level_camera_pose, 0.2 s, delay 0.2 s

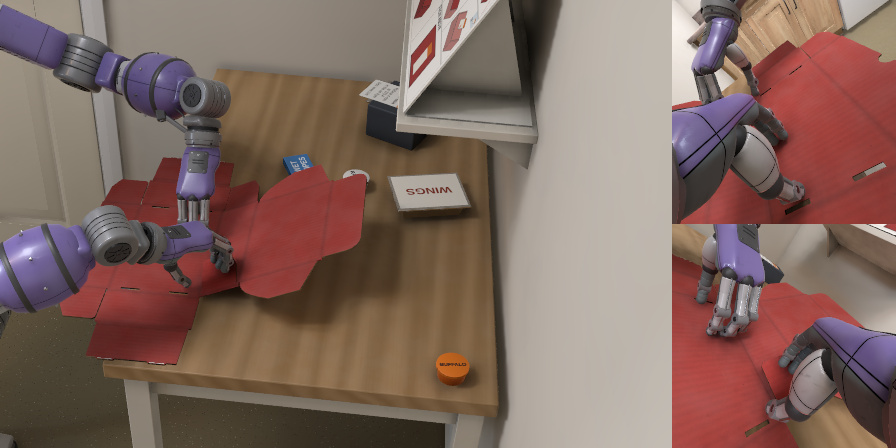R -178 1076 1208, 23 96 17, 76 -29 58, 45, tips 15 17 124, 21 77 125, 4 76 125, -12 77 122. L -208 1094 1358, 1 100 0, 5 0 100, 60, tips 15 -9 125, 21 -84 126, 4 -85 125, -12 -85 122. Base. Camera 1892, 3 63 78, 100 -4 0
R456769552523596517576471558045t500500500i500500500m500500500r500500500 L448774589501600500505500600060t500500500i500500500m500500500r500500500 B500500500

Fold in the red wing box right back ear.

R456770552523596517576471558045t500500501m501501501 L448777590501600502504498600061t501499501i499496500m501498501
